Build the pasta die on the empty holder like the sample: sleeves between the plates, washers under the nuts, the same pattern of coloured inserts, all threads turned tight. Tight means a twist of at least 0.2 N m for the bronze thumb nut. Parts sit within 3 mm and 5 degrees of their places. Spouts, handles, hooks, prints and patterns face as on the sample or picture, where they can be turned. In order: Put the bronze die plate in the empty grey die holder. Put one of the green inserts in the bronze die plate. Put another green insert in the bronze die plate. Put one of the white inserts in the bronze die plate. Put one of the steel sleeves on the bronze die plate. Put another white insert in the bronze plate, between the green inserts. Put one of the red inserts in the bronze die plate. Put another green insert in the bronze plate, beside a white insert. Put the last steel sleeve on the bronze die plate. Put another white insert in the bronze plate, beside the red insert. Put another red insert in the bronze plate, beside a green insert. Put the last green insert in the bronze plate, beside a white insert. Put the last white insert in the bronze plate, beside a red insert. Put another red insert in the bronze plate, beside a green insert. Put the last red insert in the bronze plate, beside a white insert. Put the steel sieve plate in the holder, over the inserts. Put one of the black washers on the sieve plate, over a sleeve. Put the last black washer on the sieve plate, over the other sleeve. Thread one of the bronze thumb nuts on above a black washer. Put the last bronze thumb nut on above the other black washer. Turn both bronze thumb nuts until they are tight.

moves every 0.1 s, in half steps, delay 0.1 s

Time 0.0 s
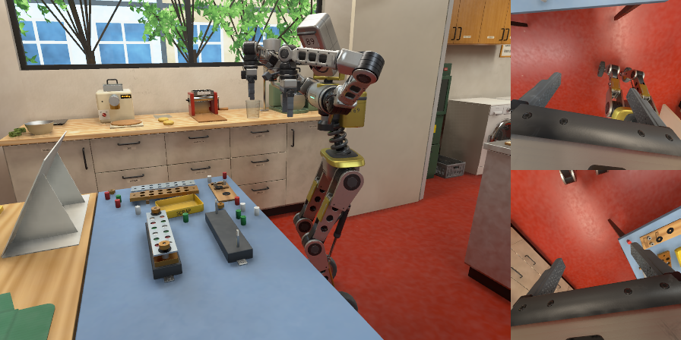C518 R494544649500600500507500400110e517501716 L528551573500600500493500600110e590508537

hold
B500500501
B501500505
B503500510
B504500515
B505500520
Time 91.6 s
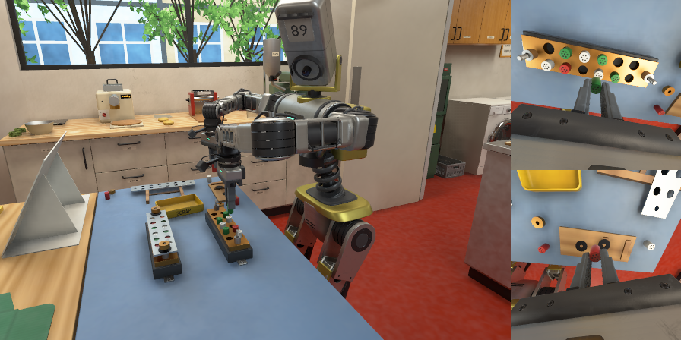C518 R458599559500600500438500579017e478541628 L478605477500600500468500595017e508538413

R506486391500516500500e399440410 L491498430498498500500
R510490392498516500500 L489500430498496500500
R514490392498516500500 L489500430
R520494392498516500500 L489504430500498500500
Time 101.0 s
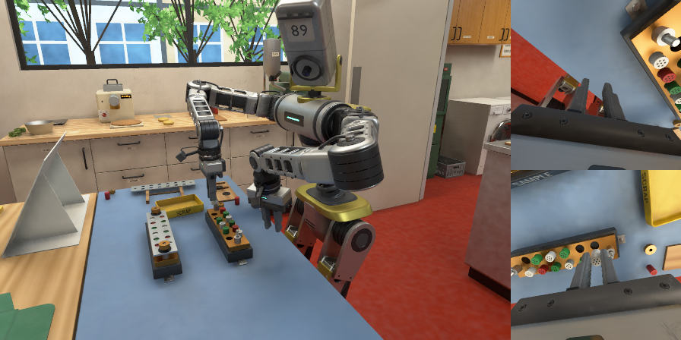C518 R463606495500600500465500594017e446531562 L509613461512598517418501557024e541545392

hold
hold
hold
R500510500
R502524500502498500500
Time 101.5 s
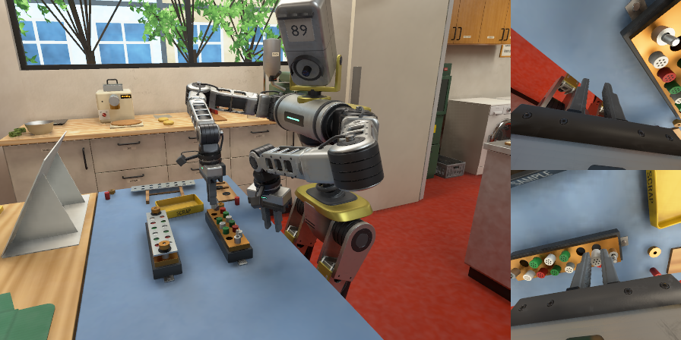C518 R463608495500600499465501594017e446532562 L509613461512598517418500557024e541545392

R500532500
R500532500
R500528500
R500522500
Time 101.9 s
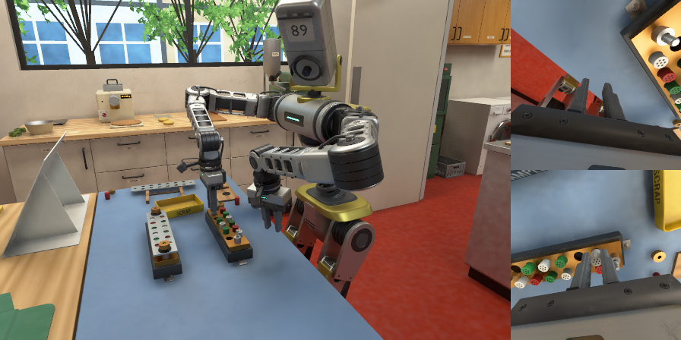C518 R463614495500600500464500593017e445536560 L509613461512598517418500557024e541545392

R500512500
hold
hold
R500500500500500498510 L500500500500500500506
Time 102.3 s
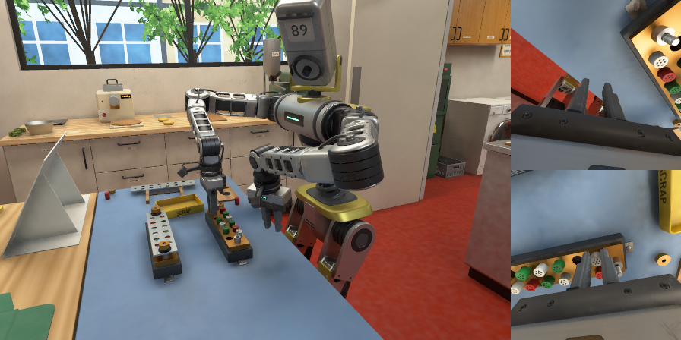C518 R463616494500600500464500593017e445537560 L509613461512598517418500557024e541545392

R500498500500500498507
R500490500
R500478500
R500468500
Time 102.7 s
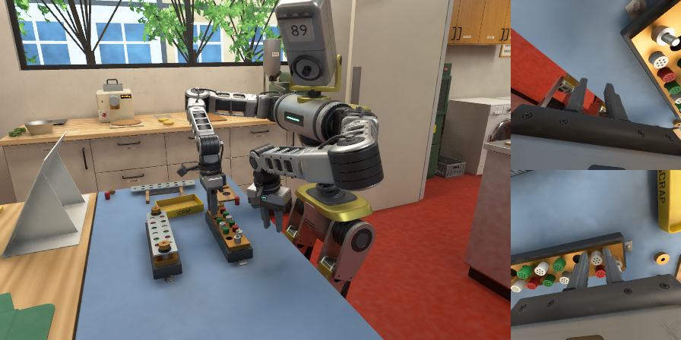C518 R463614495501600501464500593024e445536560 L509613461512598517418500557030e541545392

R495462503500500502500 L498500502
R467470517499502506500 L493496513
R439482534496506509500e502478554 L488490528
R418490545495508513500 L479490547
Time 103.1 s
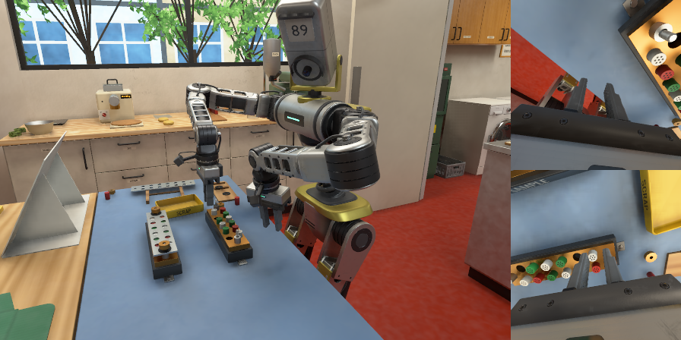C518 R456608498496600499466500594024e446531567 L508612464512598517418500557030e537545394

R407492551495508515500 L474492560
R404496553495508515500 L471494565e421494540
R404498553495508515500 L471496567
R404498553497508516500 L471496567
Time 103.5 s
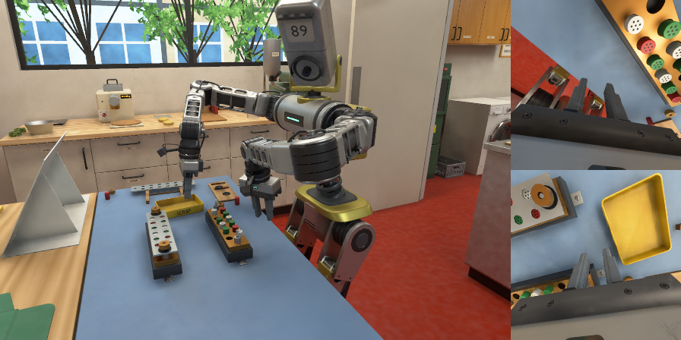C518 R435607510485599495472500596024e448531581 L502610478512598516418501557030e520544402

R404498553497508516500 L471498567
R405498551496508518500 L471498567
R406500553496508518500 L473498566
R406500553497508516500e510506531 L473500566
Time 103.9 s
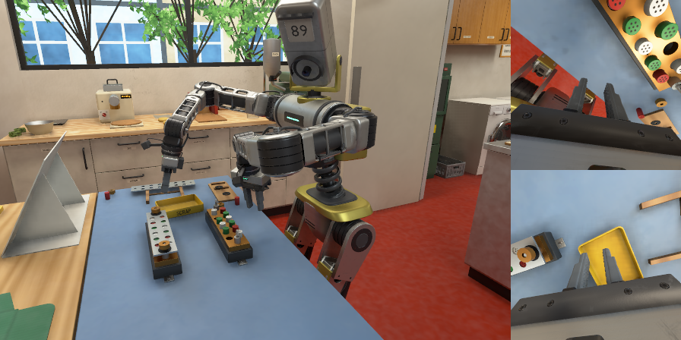C518 R414606522472596494478500597024e450533591 L495610493512598516418501557030e506545415

R406502553497508516500e507504522 L471500567
R404500553496508518500 L471500567
R406502553497508516500 L471500565
R406502553498508516500 L471502565
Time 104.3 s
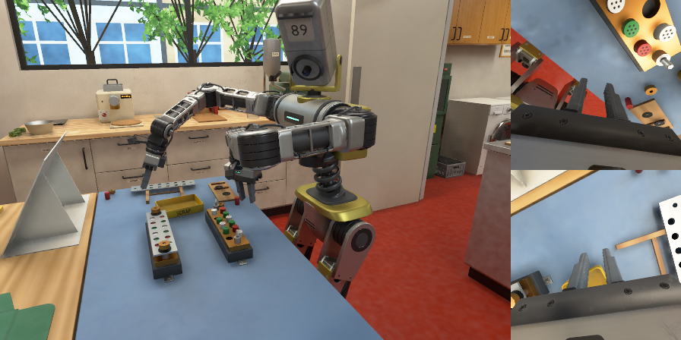C518 R393607534461592493484500599024e451535595 L489610508512598516418501557030e497547429

R406504553498508516500 L471502567
R404504553498508518500 L471502567
R406506553498510518500 L471504567
R407510551498508516500 L471506565
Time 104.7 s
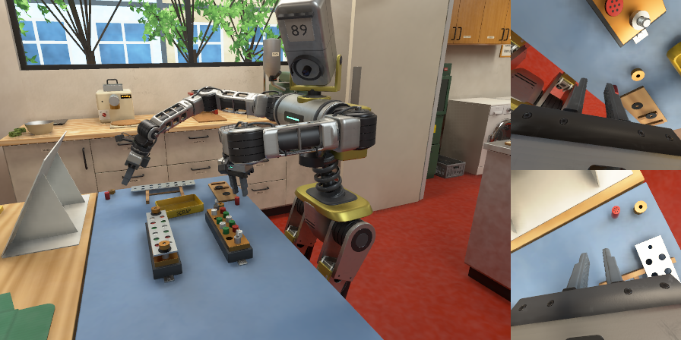C518 R372608546450586495490500600024e451539595 L483611523512598516418501557030e491548444

R412514548498508516500 L472508561
R433518536497506514500 L479510549
R456518523498504508500 L487510532
R480510508499502504500 L493506515
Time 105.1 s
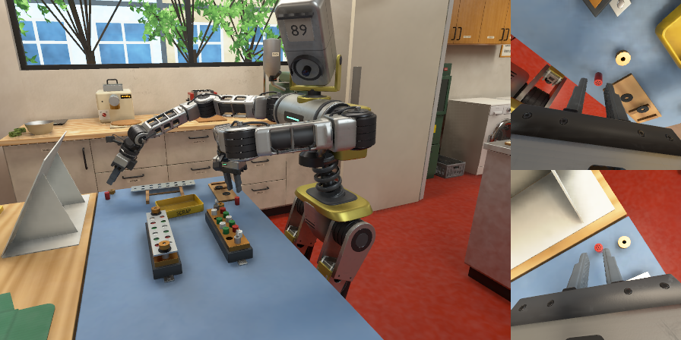C518 R357611555442581497495500600024e449545590 L478613534512598516418501557030e489550455

hold
L500500500
R500500500
R498502500500500500506 L500502500
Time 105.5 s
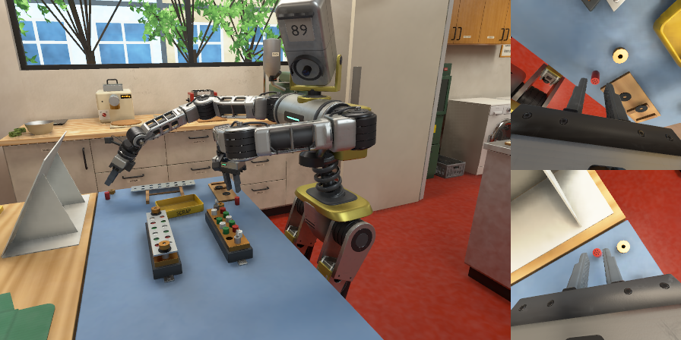C518 R356612555441581497495500600024e449545590 L478613534512598517418501557030e489550456

R494514499 L503512505
R490526498 L506526510
R488540497502500500500 L508538512
R488544497 L508542512
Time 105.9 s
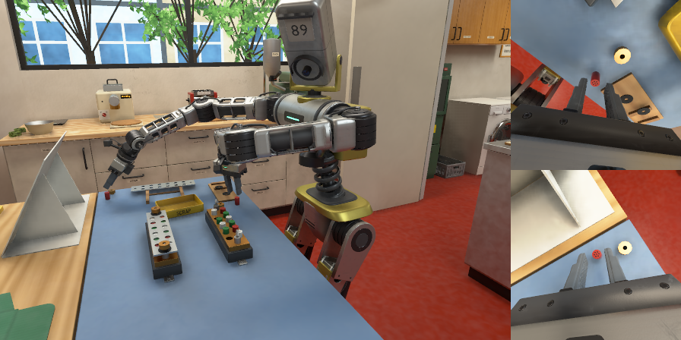C518 R354617555441581497495500600030e448549586 L479618536512598517418501557030e489553458

R494536499 L505536507502500500500
R498524500 L502524502
R500512500 L500512500
hold
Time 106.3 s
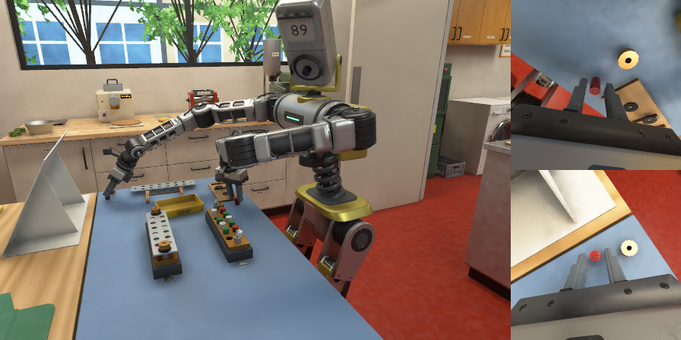C518 R353623554441581497495500600030e447553583 L479624537512598517418500557030e489556459

hold
hold
R500500500500500500480 L500500500500498500480
hold
hold
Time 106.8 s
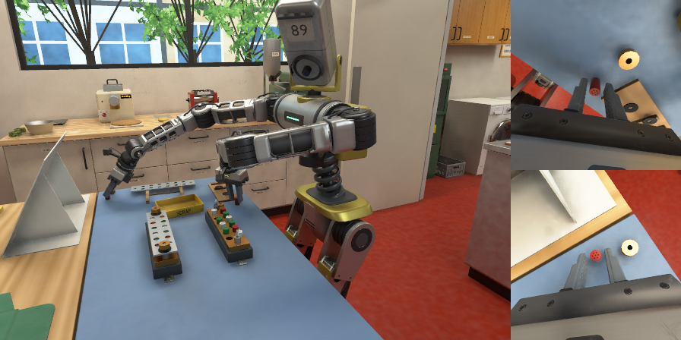C518 R353623554441581497495500600030e447553583 L479624537512598518417500556017e489556459

hold
hold
L500500498500500500493
hold
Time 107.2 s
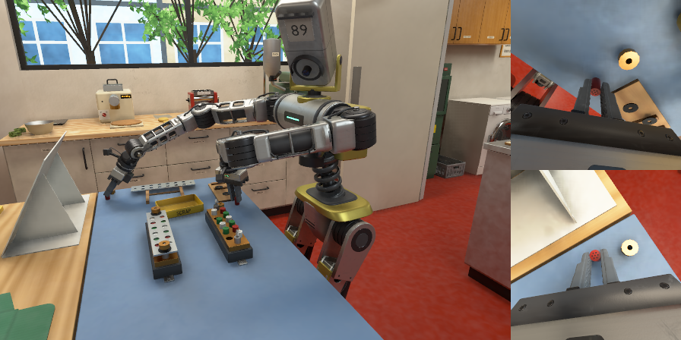C518 R353623554441581497495500600017e447553583 L479624537512598518417500556017e489556458

hold
R500496500500500500493 L500496500
R500490500e498486500 L500490502
R500478502 L500478502
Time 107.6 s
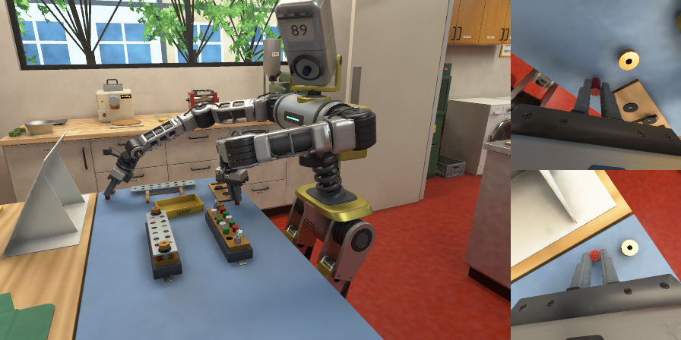C518 R353622555441581498495500600017e447551583 L479623537512598518417500556017e489556458

R500464500 L500464500
R514454493 L500452492500502500500
R538452478500498500500 L502448480500504500500
R561460464500494500500 L504450464500508500500
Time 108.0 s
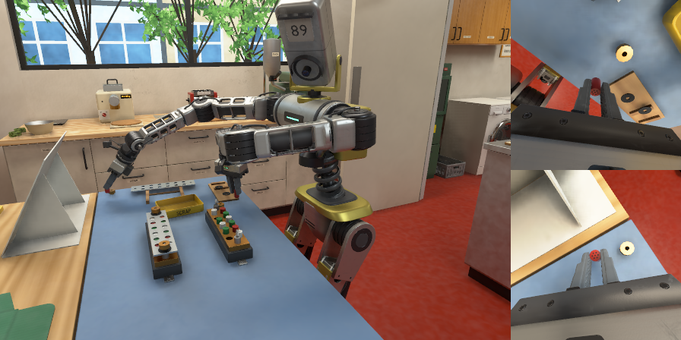C518 R357613552441581497495500600017e448544588 L479613535512598518418500557017e489551455

R580470454500492500500 L502456443500510500500
R588478446500494498500 L503464431498512500500
R592484445500494498500 L504472425498514498500
R592488445500492500500 L503478423500516498500e519480434
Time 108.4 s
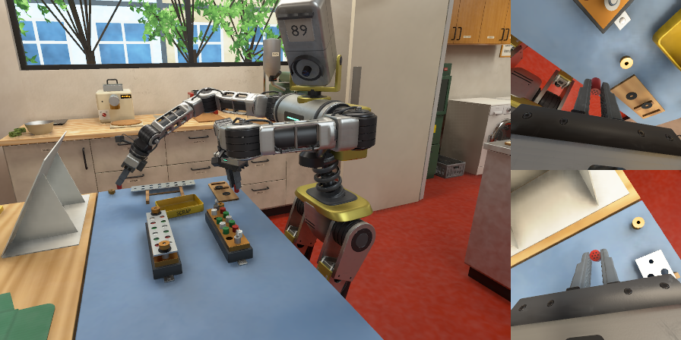C518 R376607541441581494489499599017e451538596 L480605521513598516424500564017e491546442

R592492447498492500500 L503482423500516500500e523484433
R592492445498492498500 L505486421498514500500e528488437
R592494445500492498500 L505488421498514500500
R592494445500494500500e494490482 L503490421500514500500
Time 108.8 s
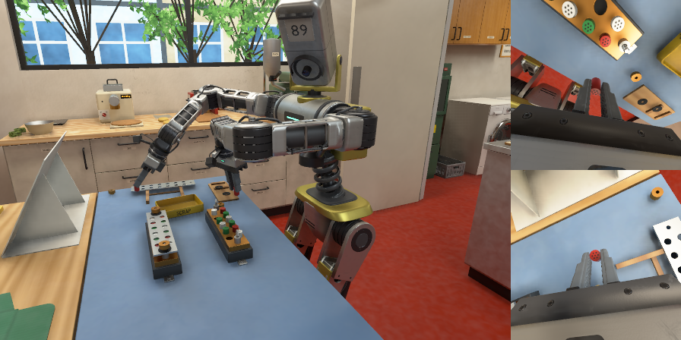C518 R396605529442581490483500599017e452536598 L481602503515598514432500573017e497543428

R592496447500494500500 L503490421500514500500
R592498447500492498500 L504492419498516500500
R592498445500492498500 L504494419498516500500
R592498445500492500500e484494451 L503494421500514498500
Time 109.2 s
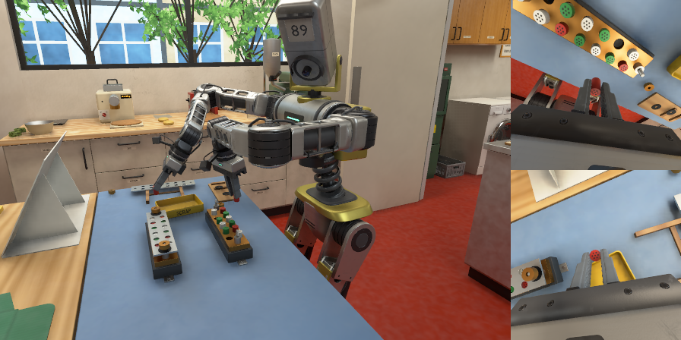C518 R417604517443581487478500598017e450535591 L482600485517598512441500580017e506542415

R592498445500492500500e483492445 L503496421500514498500
R592500447500492500500e484498433 L503496421500514500500
R592502447500494500500e484504425 L504498419498516500500
R592500445500494500500e488504415 L504500419498516500500
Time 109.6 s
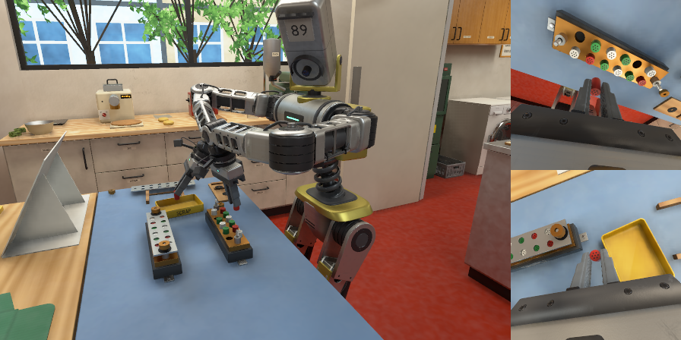C518 R437604505443580484473500596017e446534577 L482599467518598511450500587017e517542405

R594502445500492498500e493506410 L504502419500514500500
R592504445500492498500e498508407 L503502421500514500500
R592506447500492500500e506514401 L503504421498514500500
R580508454500494500500e512516408 L503508431498514500500
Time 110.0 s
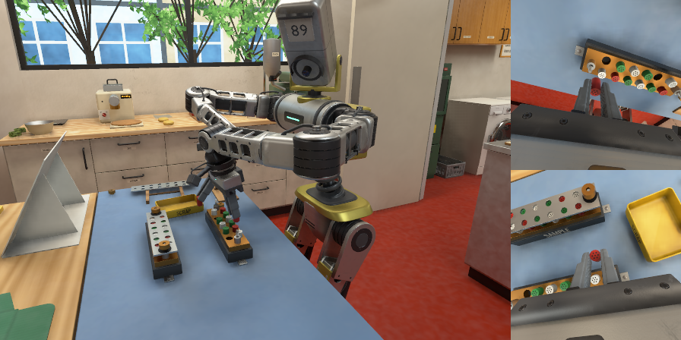C518 R458605492444581481467500594017e446536556 L483599449520598508460500592017e527543398

R557510465500496500500 L503510449500510500500
R533508479 L500508471500506500500
R514504493 L500504490
hold
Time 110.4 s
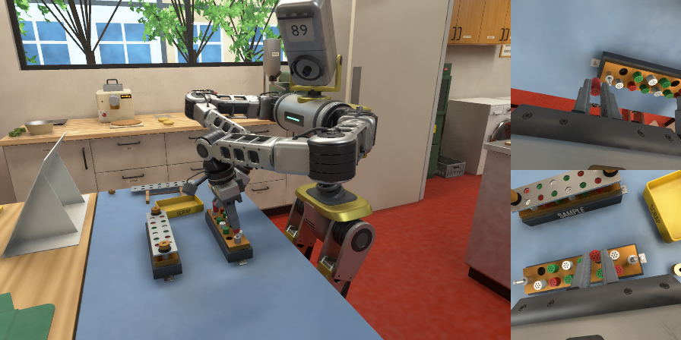C518 R467606487444581480466500594017e448539545 L484601442520598507465500594017e531543396

hold
R500500500500498500500
hold
hold
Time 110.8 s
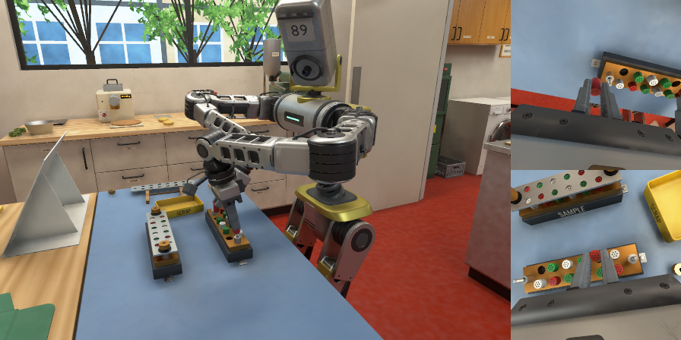C518 R467606487445581479465500594017e448539546 L484601442520598507465500594017e531543396

R500512500
R500524500
R500532500
R500532500
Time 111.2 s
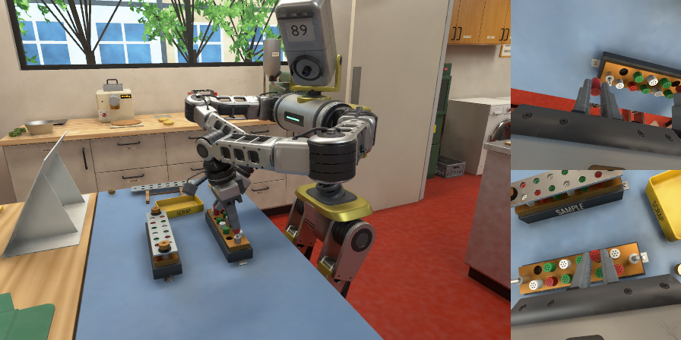C518 R467611487445581479465500594017e448542545 L484601442520598507465500594017e531543396

R500528500
R500522500
R500514500
hold
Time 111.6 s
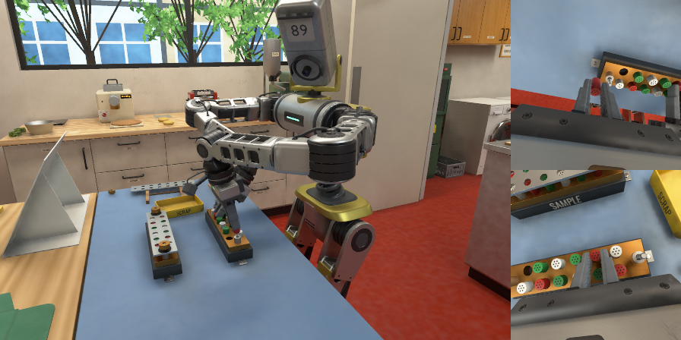C518 R467616487445581479465500594017e448545544 L484601442520598507465500594017e531543396

hold
R500500500500500498510
R500498500500500498507
R500488500500500500500
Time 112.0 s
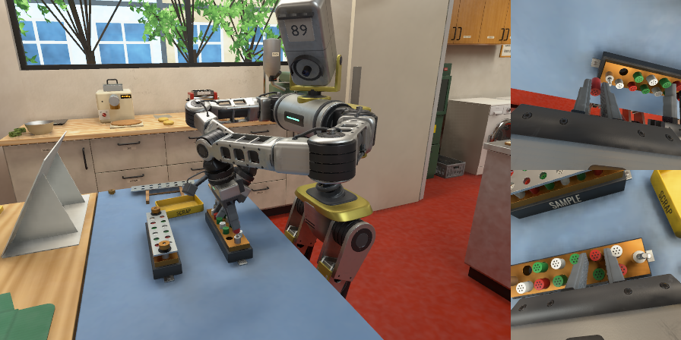C518 R467616487445581479465500594026e448545545 L484601442520598507465500594017e531543396

R500476500
R500468500e499476504
R497464505e497472512
R480468524501500496500e490472545
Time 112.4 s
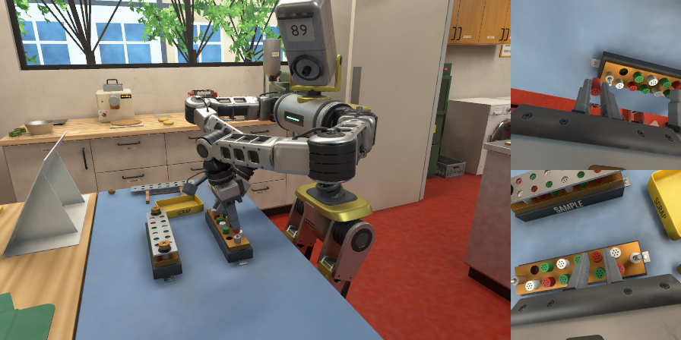C518 R466609488445581479465500594024e447540546 L484601442520598507465500594017e531543396

R464476549504502491500e484470580
R450484569505502487500e488472608
R443492580505502485500
R443498584505502485500
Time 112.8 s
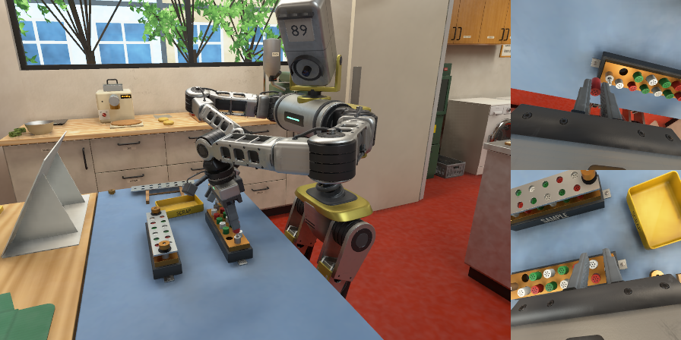C518 R456605502453586482466500594024e445535569 L484601442520598507465500594017e531543396

R443500584505502485500
R443500584507502485500
R441500581507502485500e536494606
R441502581505502485500e542496597
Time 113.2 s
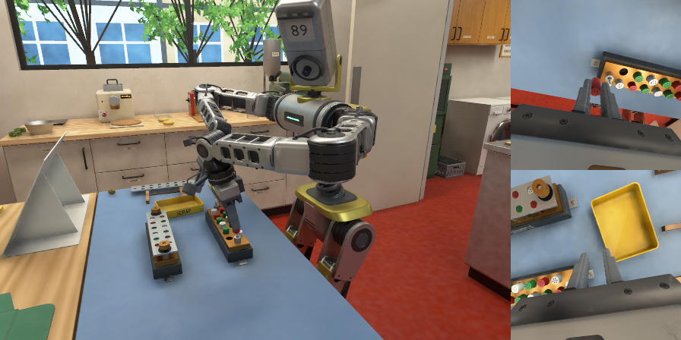C518 R443605520463592487467500594024e451534595 L484601442520598507465500594017e531543396

R443502584505502485500e545504586
R443504584505502485500e544506571 L497494503
R441504581505502487500 L496486509
R441506581507500485500 L491486521
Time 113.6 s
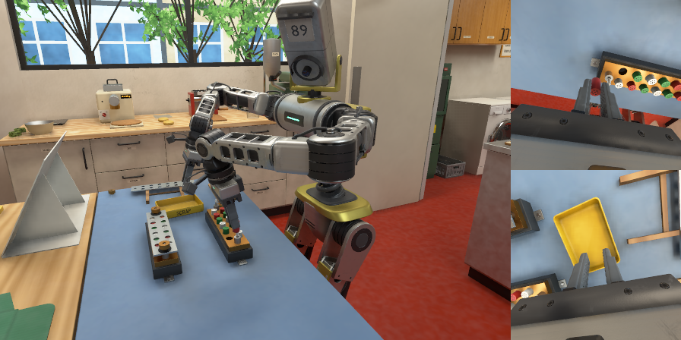C518 R431606539474596490469501595024e461536612 L483599443520598507465500594017e530543397

R443506584507500485500 L487490530
R443506582505502485500 L484498533
R443508582505502485500 L484506533
R443510582505502485500 L487514532
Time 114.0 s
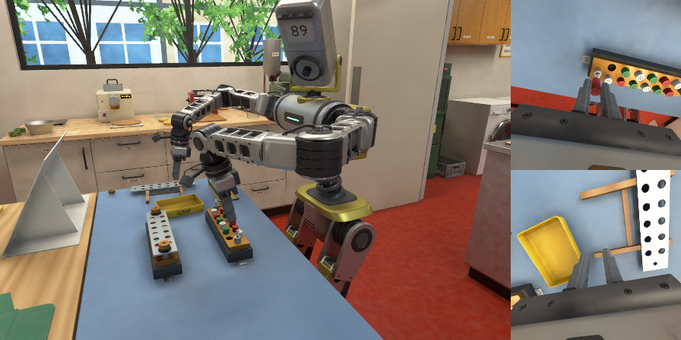C518 R418607557486599495470501595024e466538618 L480599450520598507465500594017e524543400

R441510581505500487500e500500500 L487520530
R443514582505500487500e490496490 L489528524
R446516578507502487500 L492532517
R458518558505502489500 L496528507
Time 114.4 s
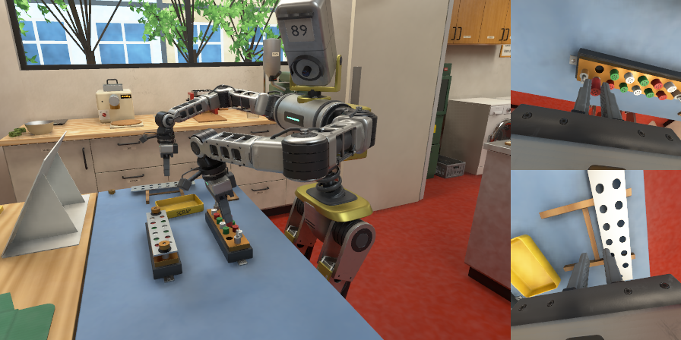C518 R405610575497600498471500596024e464538616 L478605455520598507465500594017e520545403

R473518537504500493500 L499518504
R486512517 L502510502
R495504505
R500500500
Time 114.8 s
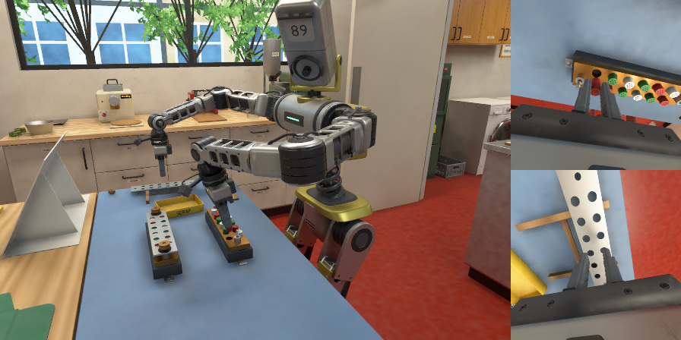C518 R402613580500600500471500596024e462539614 L478607456520598507465500594017e519547403

hold
R500502500500500500540 L500500498
R500510500500500500540 L498512500
R500518498500500500531 L498524502500498500500
R498528498 L500530502
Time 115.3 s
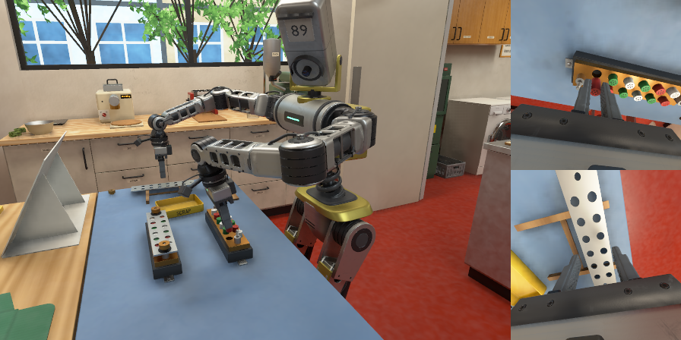C518 R402615580500600500471500596064e462540614 L478609456520598507465500594017e519548403

R498534500 L500532500
R500536500 L500530500
R500534500 L500524500
R500526500
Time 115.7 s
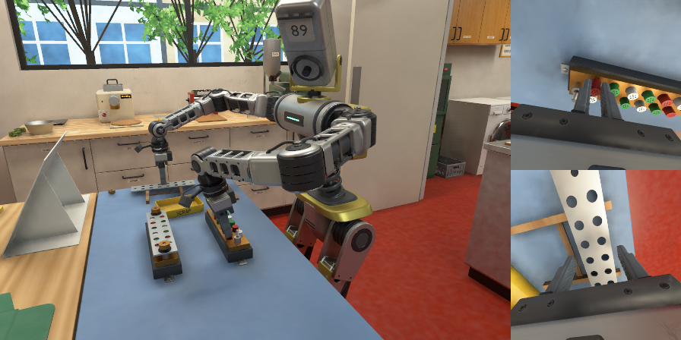C518 R402622580500600500471500596069e461542612 L477616456520598507464500593017e519551404

R500516500
L500500500
R500502500
hold
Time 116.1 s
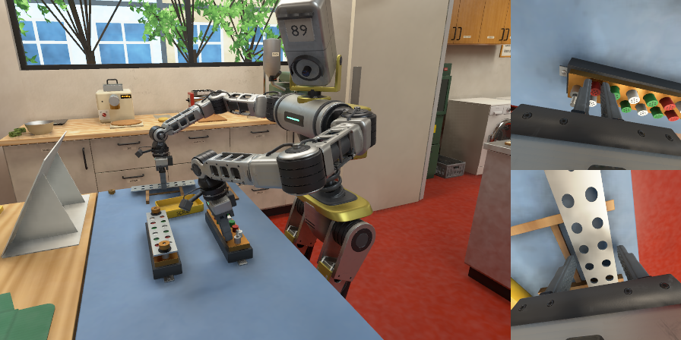C518 R402625580500600500471500596069e460543612 L478617456520598507464500593017e519551404

hold
R500500500500500500460 L500500500500500500510
R500500500500500500460 L500498500500500500507
R500500500500500500460 L500488500
R500498500500500500490 L500478500e500484498
